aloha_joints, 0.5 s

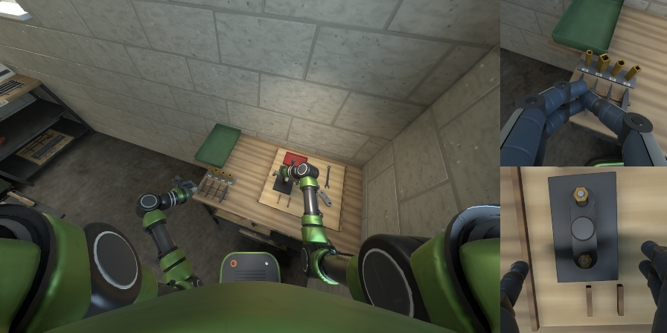R joints 5 1 93 37 -71 94, 555 -205 113, 26 -8 -96, -33 -94 -1, 124, tips 0 -71 145, 12 70 147, -12 70 147. L joints 35 -17 117 59 -94 40, 464 290 219, 74 -7 -67, -9 -100 0, 0, tips 0 3 144, 12 -4 146, -12 -4 146. Torso joints 832. Base. Head 0 58. Camera 103 0 964, 53 0 -85, 0 -100 0
[0.608, -0.294, 2.045, 1.038, -1.642, 0.693, 0.00, 0.000, 0.003, 0.144, 0.012, -0.004, 0.146, -0.012, -0.004, 0.146, 0.083, 0.025, 1.619, 0.651, -1.247, 1.640, 0.98, 0.000, -0.071, 0.145, 0.012, 0.070, 0.147, -0.012, 0.070, 0.147, 0.832, 0.000, 0.000, 0.000, 0.000, 1.011]

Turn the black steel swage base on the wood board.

[0.607, -0.293, 2.045, 1.038, -1.642, 0.693, 0.00, 0.000, 0.003, 0.144, 0.012, -0.004, 0.146, -0.012, -0.004, 0.146, 0.087, 0.043, 1.592, 0.637, -1.241, 1.664, 0.98, 0.000, -0.071, 0.145, 0.012, 0.070, 0.147, -0.012, 0.070, 0.147, 0.832, 0.000, 0.000, 0.001, 0.000, 1.010]
